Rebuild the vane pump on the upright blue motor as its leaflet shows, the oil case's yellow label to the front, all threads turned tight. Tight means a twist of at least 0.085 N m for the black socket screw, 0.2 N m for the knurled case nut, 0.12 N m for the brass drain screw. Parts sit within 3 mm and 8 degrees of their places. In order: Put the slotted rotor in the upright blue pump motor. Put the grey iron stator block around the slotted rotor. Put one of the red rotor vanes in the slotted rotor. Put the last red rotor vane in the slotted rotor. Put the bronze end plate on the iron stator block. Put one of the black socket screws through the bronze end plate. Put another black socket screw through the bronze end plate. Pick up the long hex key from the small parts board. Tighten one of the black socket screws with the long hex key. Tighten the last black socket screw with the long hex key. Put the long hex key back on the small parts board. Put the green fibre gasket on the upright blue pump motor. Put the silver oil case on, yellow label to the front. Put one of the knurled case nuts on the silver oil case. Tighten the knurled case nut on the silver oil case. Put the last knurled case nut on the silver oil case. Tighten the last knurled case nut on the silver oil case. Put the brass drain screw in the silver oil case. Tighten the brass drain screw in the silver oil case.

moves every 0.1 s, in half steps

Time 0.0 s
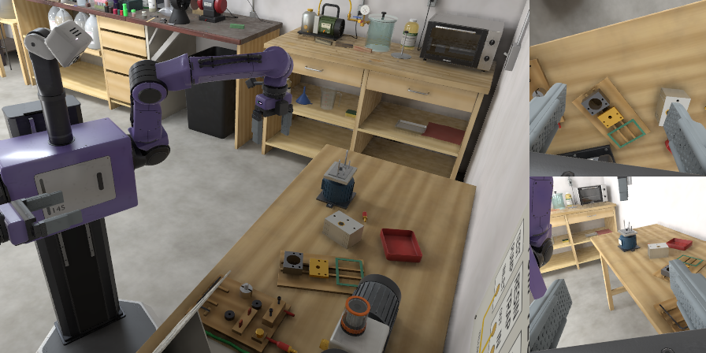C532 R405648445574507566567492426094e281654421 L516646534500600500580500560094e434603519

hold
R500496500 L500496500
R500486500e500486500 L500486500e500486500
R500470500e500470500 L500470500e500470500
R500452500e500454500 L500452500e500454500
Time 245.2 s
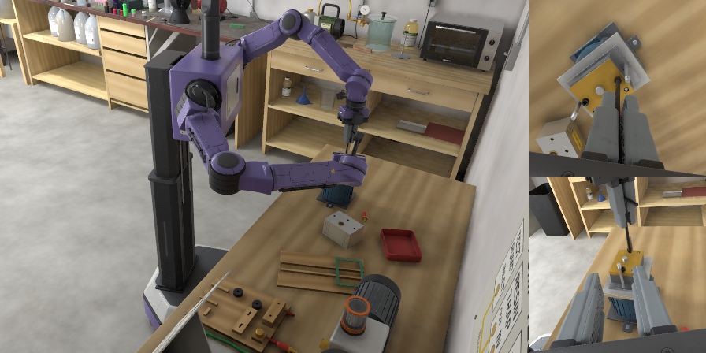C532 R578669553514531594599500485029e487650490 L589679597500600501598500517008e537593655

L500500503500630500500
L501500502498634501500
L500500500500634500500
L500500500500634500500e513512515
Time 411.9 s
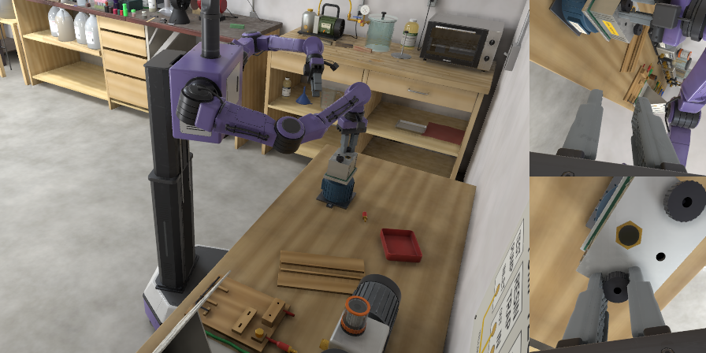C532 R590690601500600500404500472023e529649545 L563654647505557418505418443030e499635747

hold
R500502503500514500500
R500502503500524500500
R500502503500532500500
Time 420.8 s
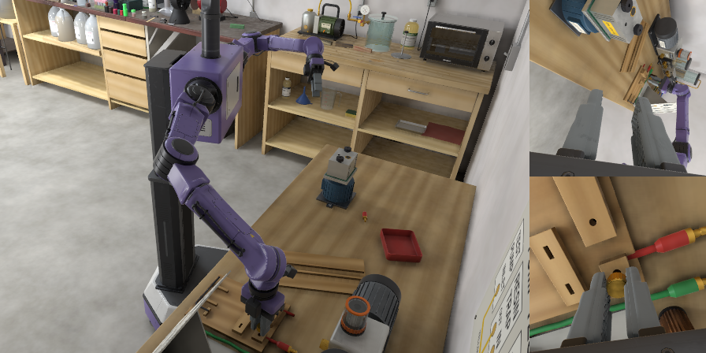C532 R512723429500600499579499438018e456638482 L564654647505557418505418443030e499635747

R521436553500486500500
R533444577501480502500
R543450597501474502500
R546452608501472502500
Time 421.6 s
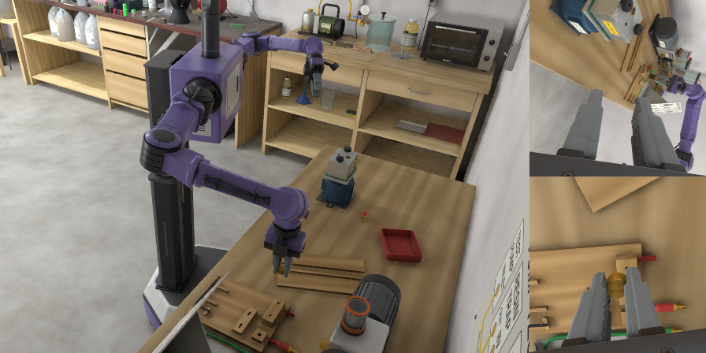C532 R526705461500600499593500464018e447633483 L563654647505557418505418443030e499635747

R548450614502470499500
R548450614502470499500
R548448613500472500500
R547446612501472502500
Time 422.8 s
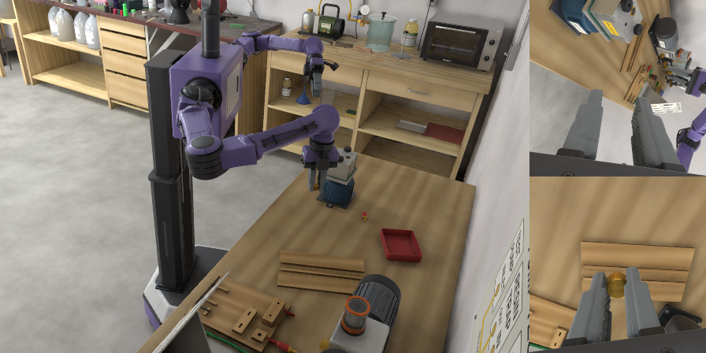C532 R551676519500600499599500515018e474636484 L564654647505557418505418443030e498635747

R547452612500472500500 Le499504498
R548460613500470500500
R551470617500470500500
R551480619503468500500
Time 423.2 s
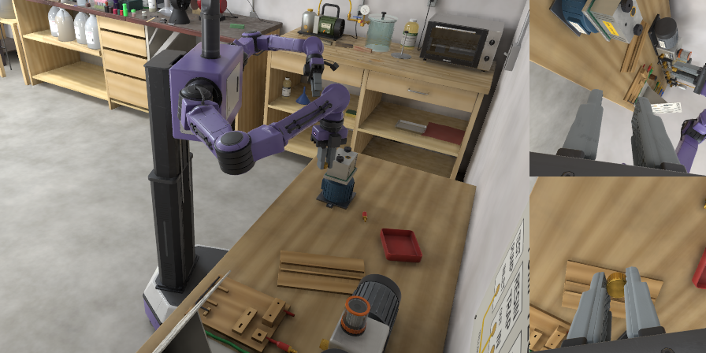C532 R560670539499600499595501533018e492635490 L564654647505557418505418443030e499635747

R549492621502468499500
R549502621502468499500
R551512619502470499500
R551518619500470500500
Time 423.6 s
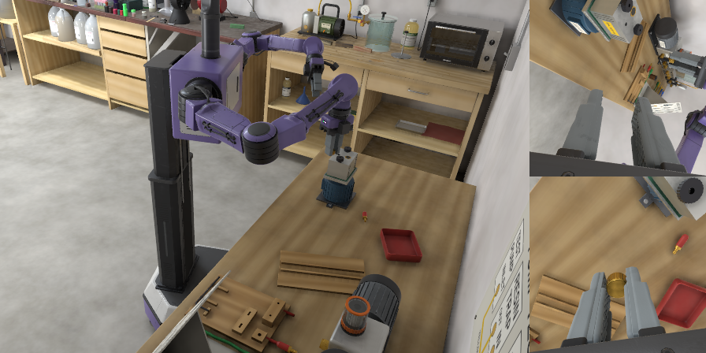C532 R567669557499600499588501548018e508634502 L563654647505557418505418443030e499635747

R551522619502470499500e576508588 Le498500501
R551524619502468499500e571512594
R549524618502470499500 Le499502498
R549524611502470499500
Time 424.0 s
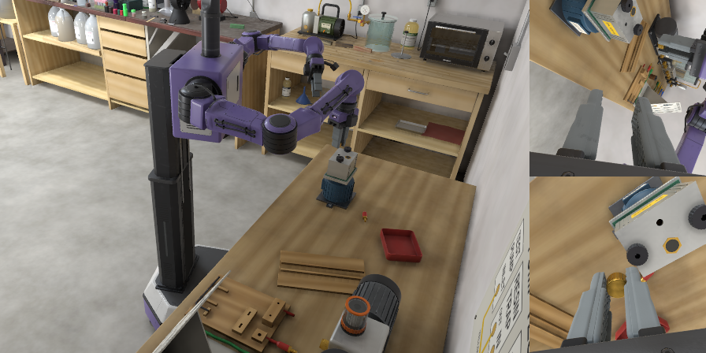C532 R577674580499600499576501565018e521635518 L564654647505557418505418443030e498634747

R540528594500474497500
R533528574502480499500
R520534546502488499500
R511536522502494499500
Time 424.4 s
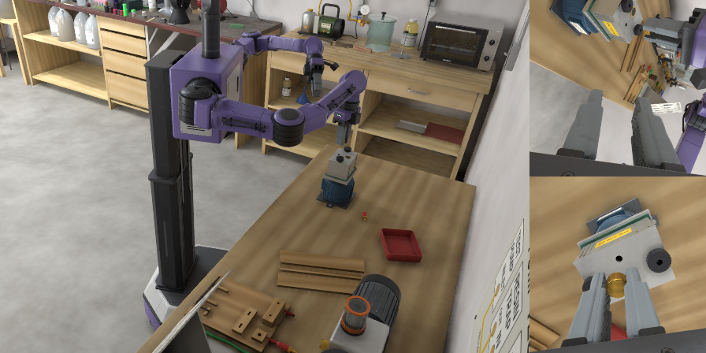C532 R582679593499600499568501573018e527636531 L564654647505557418505418443030e499635747

R504528505
hold
hold
hold
hold
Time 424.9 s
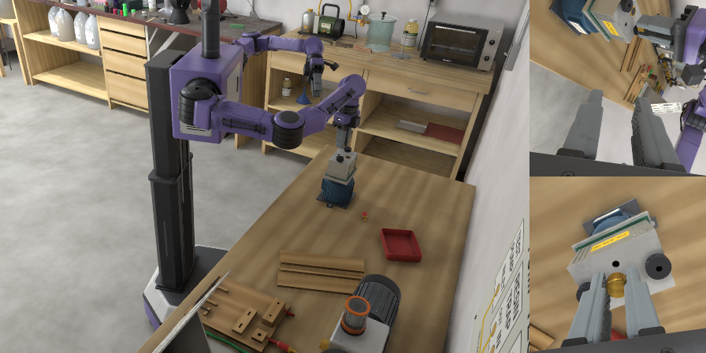C532 R583681593500600500568501574018e527638531 L564654647505557418505418443030e499635747

R496510501
R494520502
R494530502
R496530501
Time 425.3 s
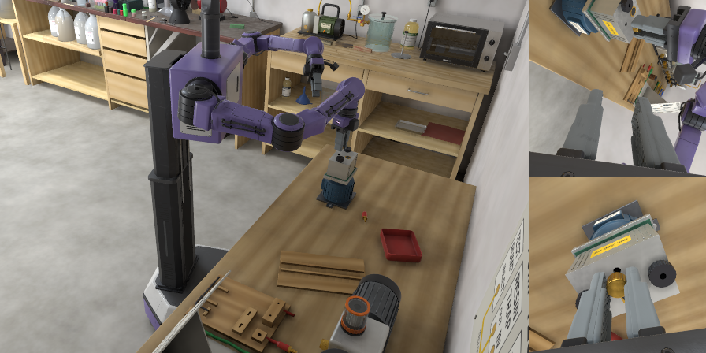C532 R582685594500600500568501574018e527639531 L564654647505557418505418443030e499635747

hold
R500510500
R500502500
hold
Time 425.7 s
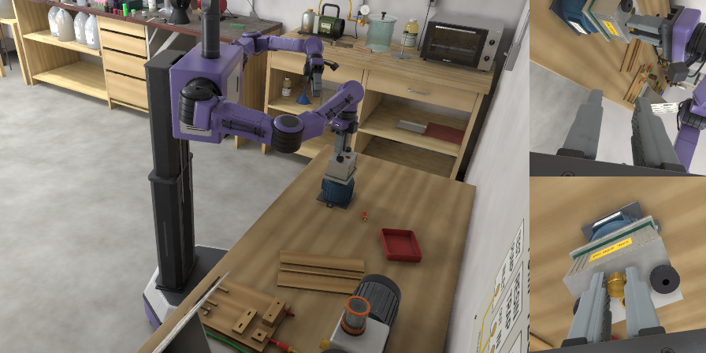C532 R582687594500600500568501574018e527641531 L564654647505557418505418443030e499635747

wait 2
R499502498
R499506498502500499500
R499508498
R500510500
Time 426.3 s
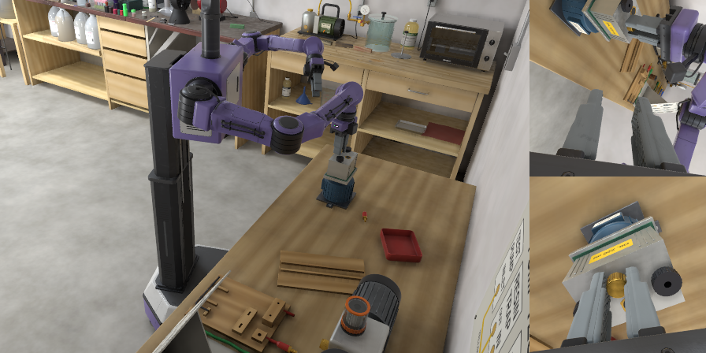C532 R582688593500600500568500574018e526642531 L564654647505557418505418443030e499635747

R500510500
R500510500
hold
R500506500
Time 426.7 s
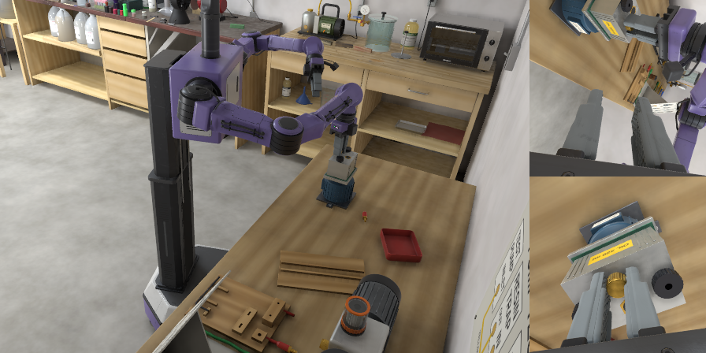C532 R582689594500600500568499574018e526642531 L563654647505557418505418443030e499635747

hold
R500500500
hold
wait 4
R500500500499530498500
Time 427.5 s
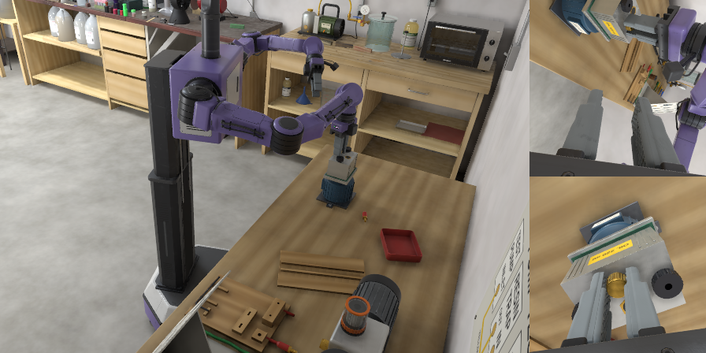C532 R582689594500600500568500573018e526642531 L563654647505557418505418443030e499635747

R502502499497560500500
R500502500500596500500
R500500500500616500500e497526505
R497498500502628499500
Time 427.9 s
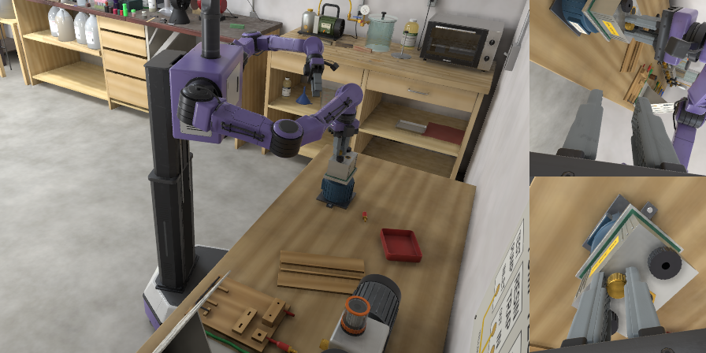C532 R582689593500600499597500525018e526645531 L564654647505557418505418443030e499635747

R498498501502632499500
R498498501500634497500e496532511
R498498501500634497500
R498498501500634497500
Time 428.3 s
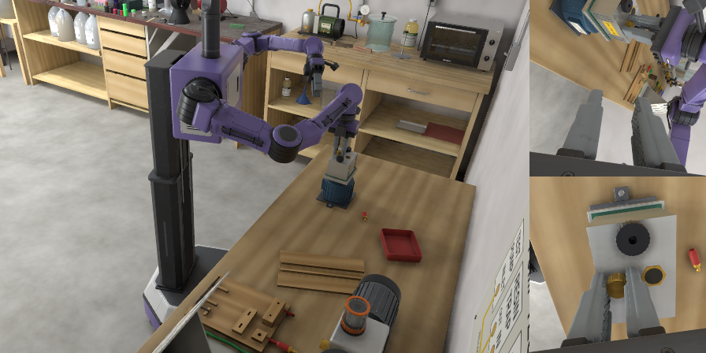C532 R582689593500600499585500448018e526650533 L564654647505557418505418443030e499635747

R498498501502634499500
R498498501500634497500e496534517
R498498501500634497500
R498498501500634497500
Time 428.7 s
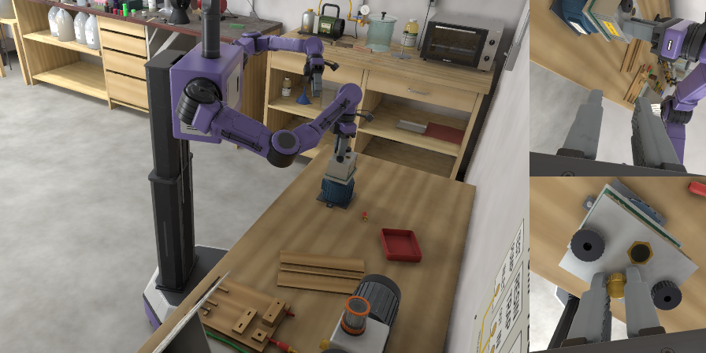C532 R582689593500600499521499402018e525655536 L564654647505557418505418443030e499635747

R498498501500634497500
R498498501500634497500e497518513
R498498501502634499500e498510507
R498498501502632499500e500502503
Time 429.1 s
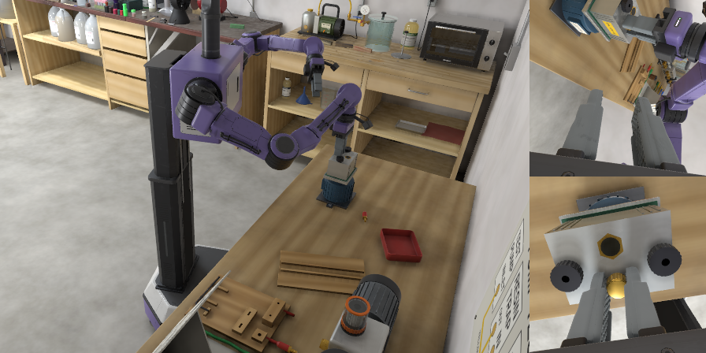C532 R582689593500600499444499417018e524659538 L564654647505557418505418443030e499635747

R498498501502632499500e501500502
R500498500502634499500e501500502
R500498500502634499500e501500502
R500498500500634497500e500500500
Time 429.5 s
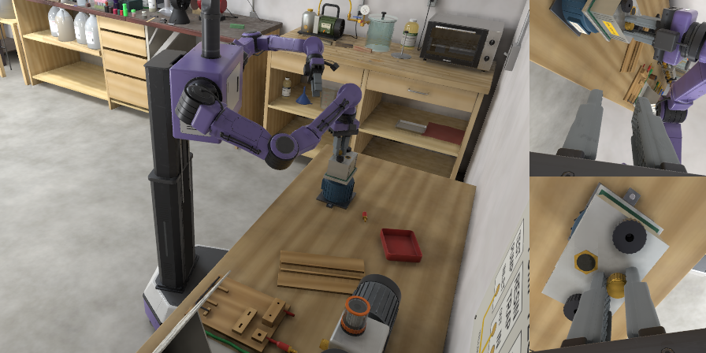C532 R582689594500600499404500473018e524659538 L564654647505557418505418443030e499635747

R500498500500634497500e500504503
R500498500500634497500e501500502
R500498500502632499500e501500502
R500498500502618499500
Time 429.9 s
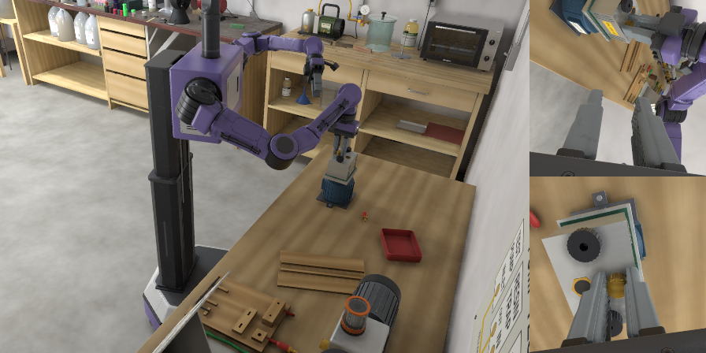C532 R582689594500600499414500550018e524659538 L564654647505557418505418443030e499635747

R500498500502598499500e500500500
R500498500500562500500
R500498500500530500510
hold
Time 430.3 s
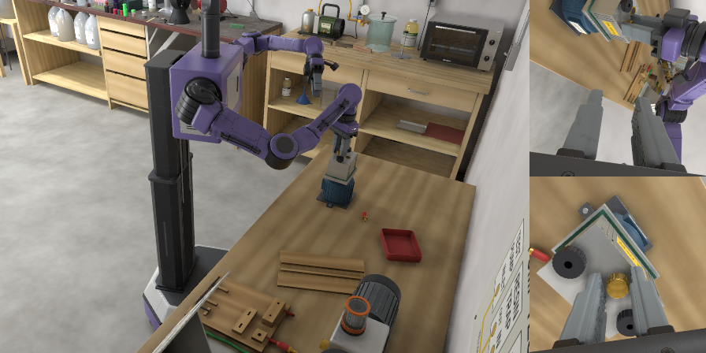C532 R582689594500600499445500583028e524659538 L564654647505557418505418443030e498635747

hold
hold
R500500500500496500500
R499500498500470500500
R499500498500438500500
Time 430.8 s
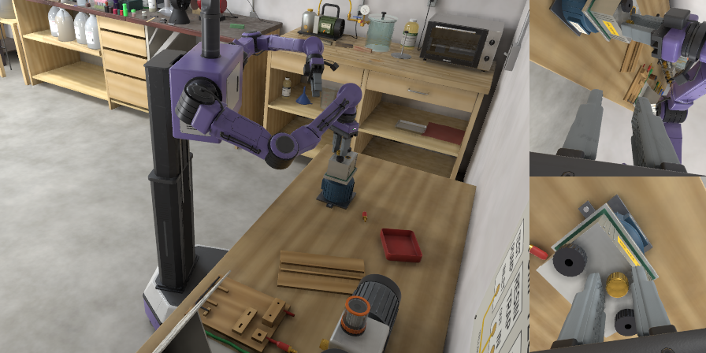C532 R582689594500600499438500578028e524659538 L564654647505557418505418443030e498635747

R499498498500404500500
R498500501500382500500
R500500500500368500500
R500500500500364500500
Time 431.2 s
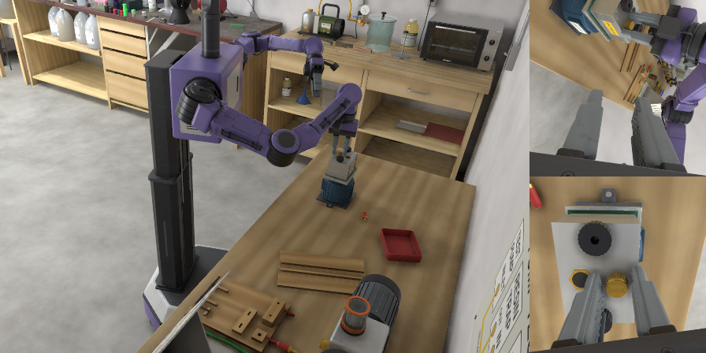C532 R582689594500600499402501519028e525655535 L564654647505557418505418443030e498635747

R500498500500362500500
R499498498498364501500
R500500500498364501500e504470489
R500500500498364501500
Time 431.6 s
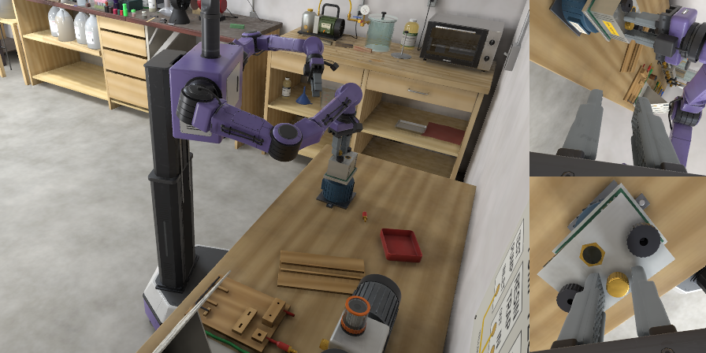C532 R582689594500600499419500441028e526649533 L563654647505557418505418443030e498635747

R500500500501364502500
R500498500501362502500
R499498498501362502500e501476492
R500498500500362500500
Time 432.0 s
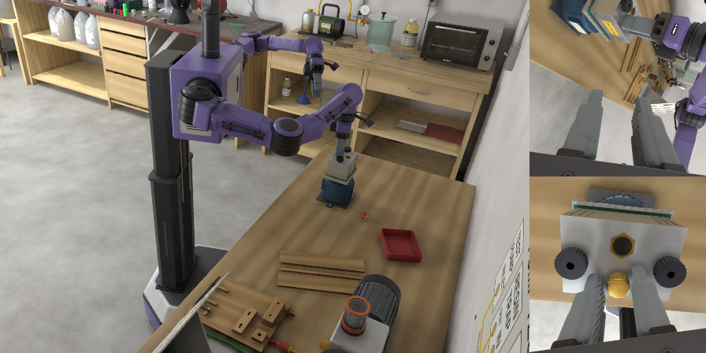C532 R582689594500600499489499401028e526643531 L564654647505557418505418443030e499635747

R500500500500364500500
R500500500500364500500
R499500498498364501500
R499500498498364501500
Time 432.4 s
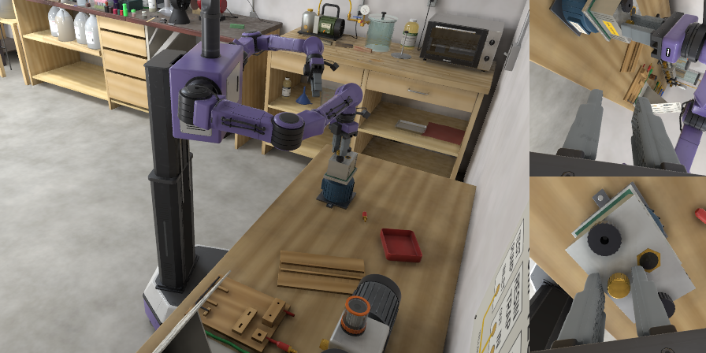C532 R582689594500600499558499418028e527639530 L564654647505557418505418443030e498635747

R500498500498364501500
R500498500501362502500e500478497
R500500500501362502500
R500500500501362502500
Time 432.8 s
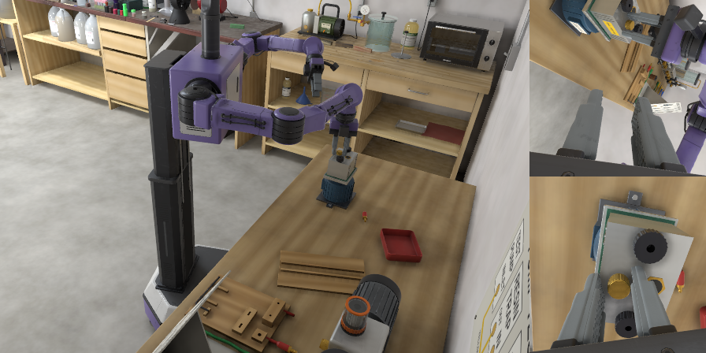C532 R581689594500600499599500487028e527634530 L563654647505557418505418443030e499636747

R502498499500364500500
R500500500498364501500
R499500498498364501500e501480504
R500500500498366501500
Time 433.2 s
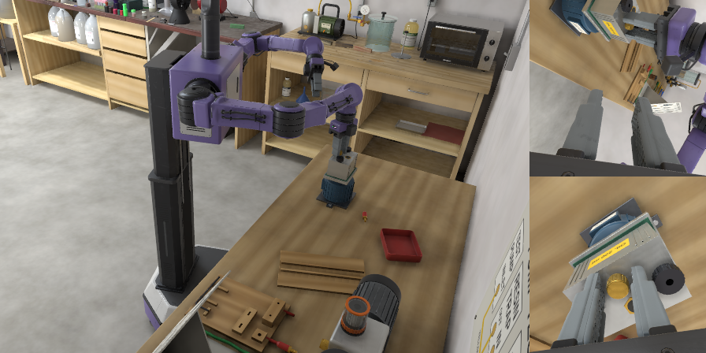C532 R582689594500600499577500564028e527629530 L563654647505557418505418443030e499636747

R500500500501378502500
R500498500500398500500
R500498500500436500500
R499500498500470500500
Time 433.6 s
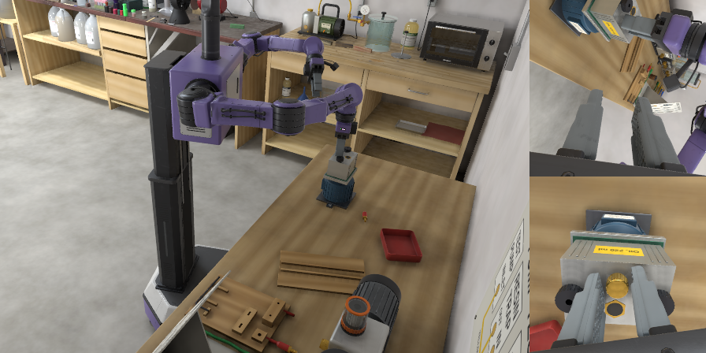C532 R582689594501600499521500598028e527627530 L564654647505557418505418443030e499636747

hold
R500500500
R500500500500500500500
R500498500500500500483
hold
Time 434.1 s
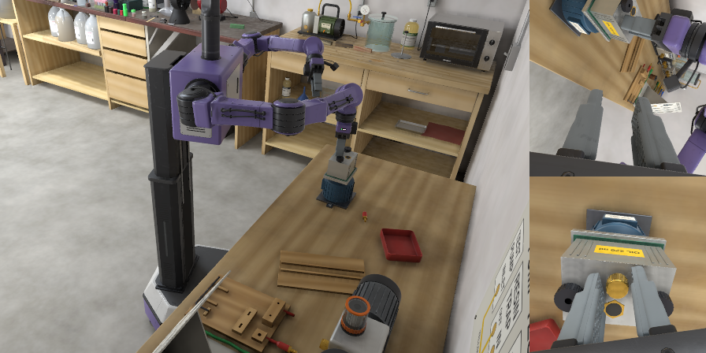C532 R582689594500600500520500598028e527627530 L564654647505557418505418443030e499636747

hold
hold
R500500500500506500500
R500500500500532500492
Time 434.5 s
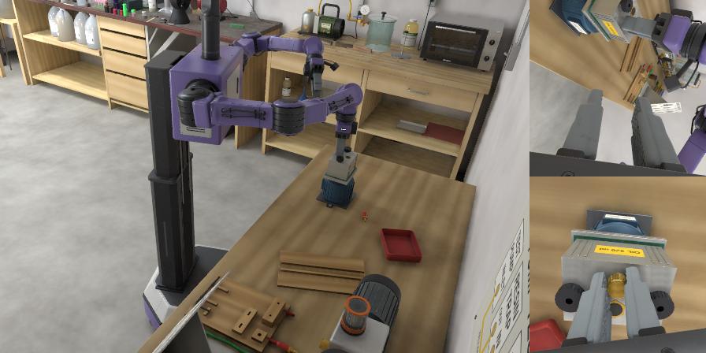C532 R582689593500600500521500598018e527627530 L564654647505557418505418443030e499636747

R500500500500564500500
R500500500500600500500
R500500500500624500500
R500500500500638500500
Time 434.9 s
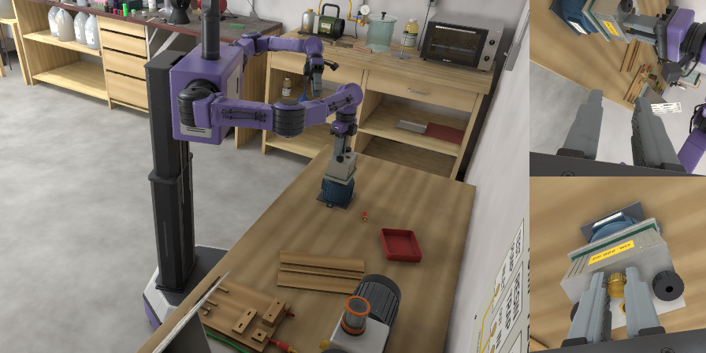C532 R582689593500600499573501568018e527628530 L564654647505557418505418443030e499636747

R500500500502644499500e502524499
R500500500500644497500
R500500500500644497500
R500500500500644497500e502528499
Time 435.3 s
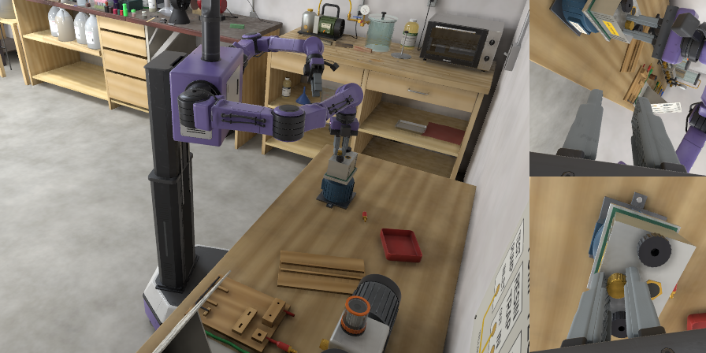C532 R582689594500600499599500489018e527632530 L564654647505557418505418443030e499637747

R500500500502644499500
R500500500502644499500
R500500500500644497500
R498500501500644497500
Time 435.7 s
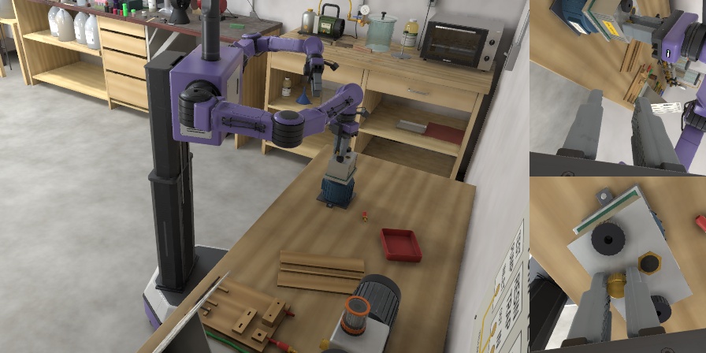C532 R582689593500600499564500423018e527637530 L564654647505557418505418443030e499637747

R498500501500644497500e498530501
R498500501502644499500
R498500501500644500500
R498500501500644500500e497534505
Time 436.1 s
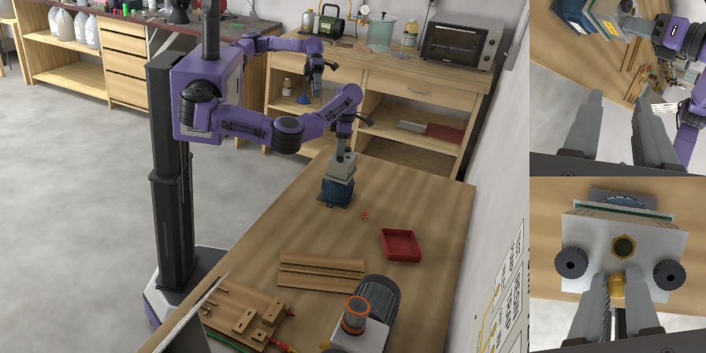C532 R582689593500600499473499404018e527642531 L564654647505557418505418443030e499636747

R498500501502644499500
R498500501502644499500
R498500501502644499500
R498500501502644499500
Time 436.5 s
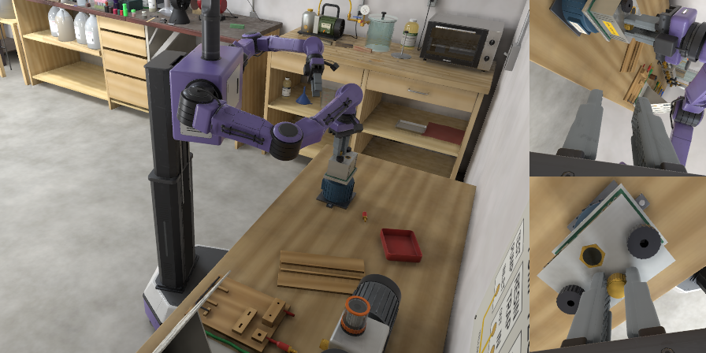C532 R582689593500600499409500459018e526647532 L564654647505557418505418443030e499636747

R498500501502644499500e496538514
R498500501502644499500
R498500501502642499500
R498500501502628499500
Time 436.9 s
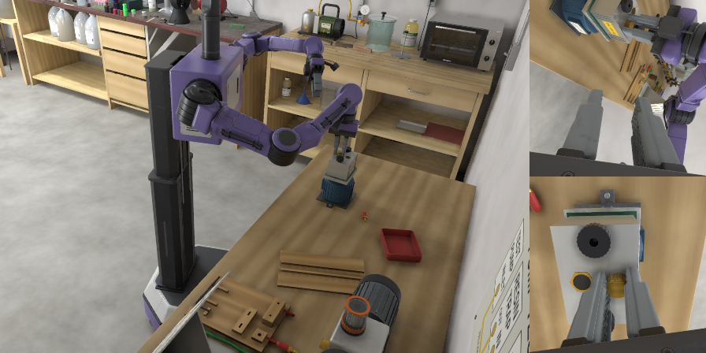C532 R582689593500600499409500542018e526653534 L564654647505557418505418443030e499636747

R498500501502606499500
R498500501502566499500
R500500500500532500510
hold
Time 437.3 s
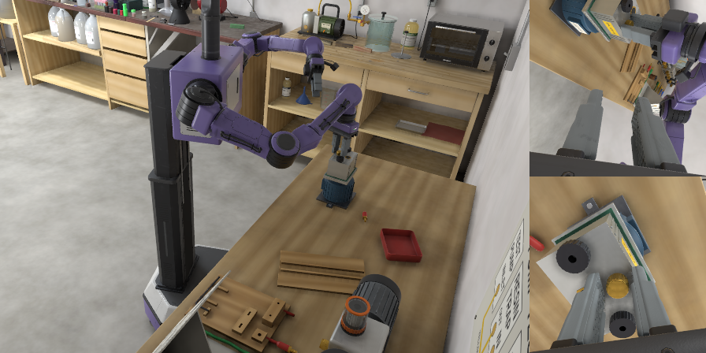C532 R582689593500600499432500574028e525656536 L564654647505557418505418443030e499636747

hold
hold
R500500500500494500500
R498498501500470500500
R500498500500438500500
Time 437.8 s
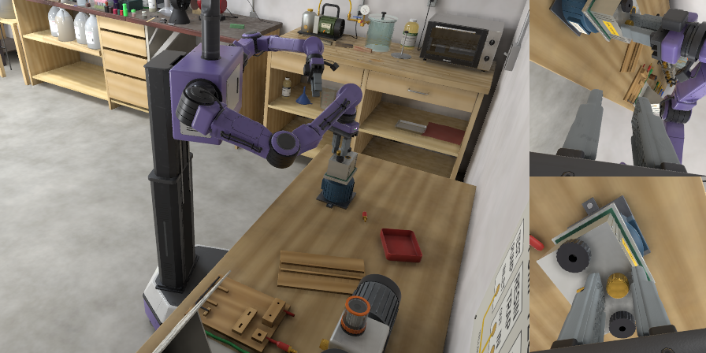C532 R582689593500600499431500572028e525656536 L564654647505557418505418443030e499636747

R500498500500404500500
R500500500500382500500
R500500500500368500500
R500500500500364500500
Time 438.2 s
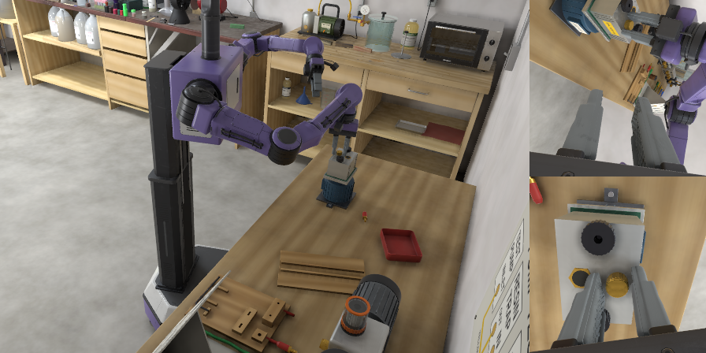C532 R582689594500600499401500514028e526651534 L564654647505557418505418443030e499636747

R500500500500362500500e504476492
R500500500498364501500
R499500498498364501500
R499498498498364501500
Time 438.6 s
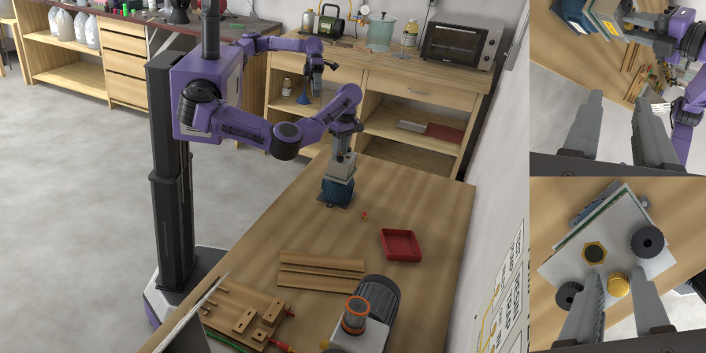C532 R582689594500600499423499436028e526647532 L564654647505557418505418443030e499636747

R499498498501362502500
R500500500501362502500
R500500500501362502500
R500500500500364500500
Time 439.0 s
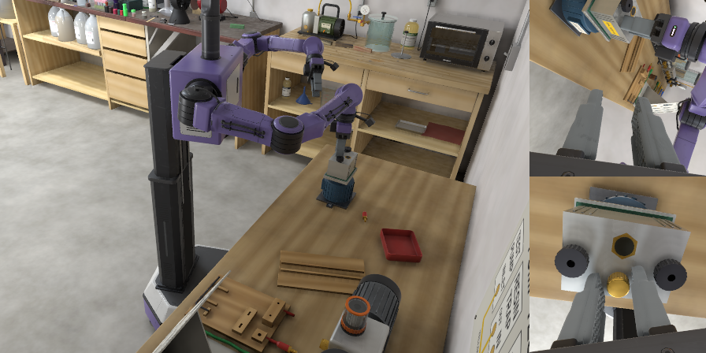C532 R582689594500600499485499401028e527641531 L563654647505557418505418443030e499636747

R500498500500364500500e502478499
R500498500500364500500
R500498500498362501500
R500500500498362501500
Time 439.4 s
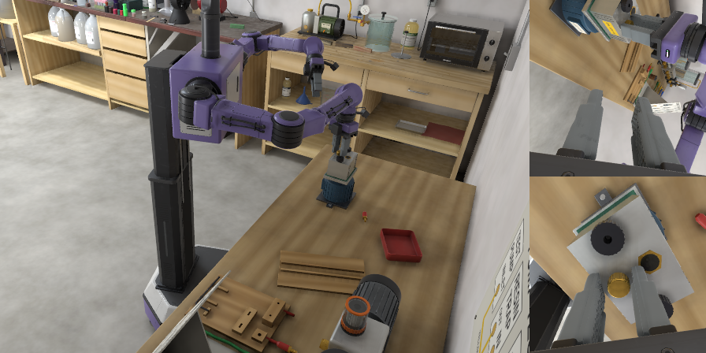C532 R582689594500600499570499428028e527636530 L564654647505557418505418443030e499635747

R500500500498362501500
R500500500501364502500
R502500499501364502500e499482498
R499500498501364502500
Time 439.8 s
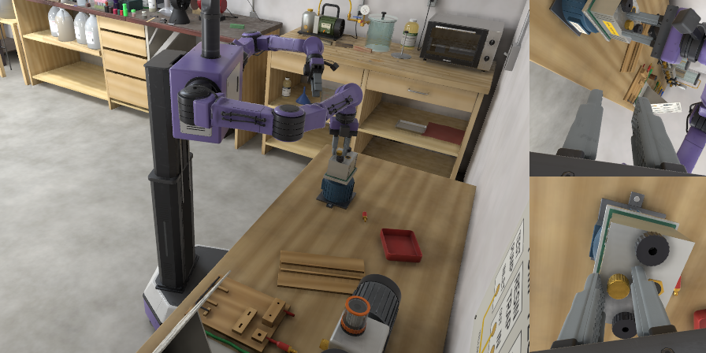C532 R582689594500600499600500503028e527632530 L564654647505557418505418443030e499635747

R499498498498362501500
R500498500498362501500
R500498500498362501500
R500500500500366500500
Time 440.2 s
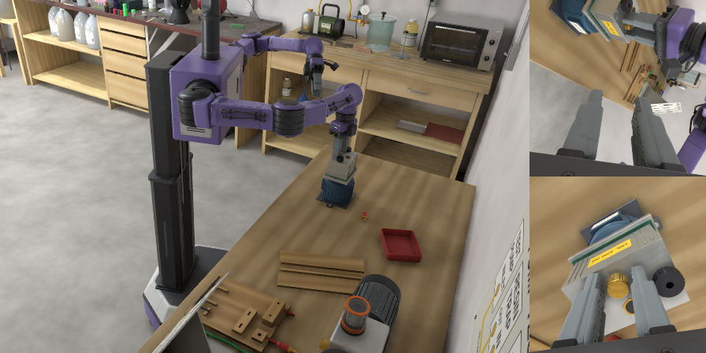C532 R582689594500600499565501576028e527628531 L564654647505557418505418443030e499636747

R500500500501380502500e498488501
R500500500501400502500
R500500500498436501500
hold
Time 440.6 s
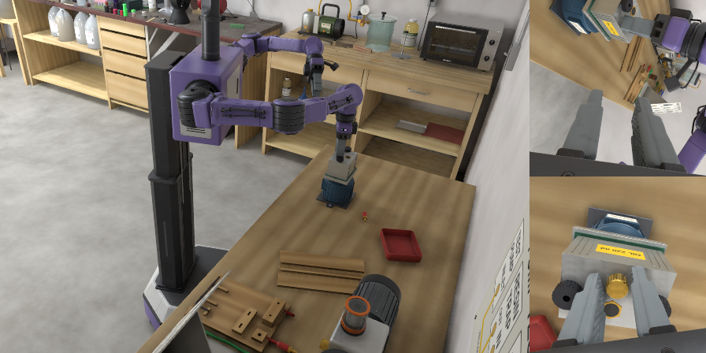C532 R582689594500600500508500600028e527626531 L564654647505557418505418443030e499637747

hold
hold
hold
R499500498500500500483
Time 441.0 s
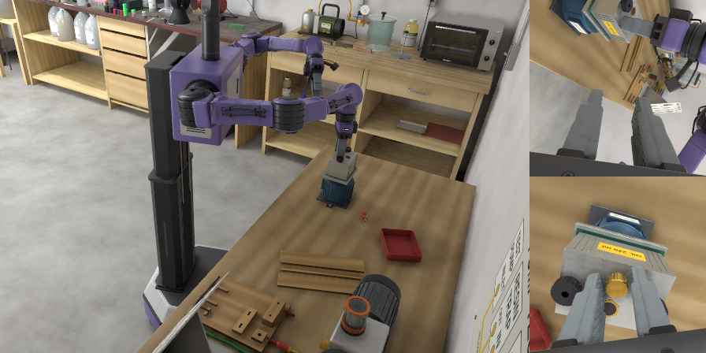C532 R582689594500600499504501600028e527625531 L564654647505557418505418443030e499637747

hold
hold
hold
R500500500500504500500
R500500500500530500492
